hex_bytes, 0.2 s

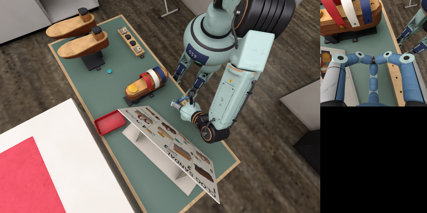R 133 658 271, -37 62 69, 88 47 6, 7, tips 0 -11 132, 10 6 132, -11 6 132. Base. Camera 746, 7 94 35, 100 -7 0

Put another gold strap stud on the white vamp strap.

8AC6229BCAA6ABC6EDFFF800800800800800800800800800800800800
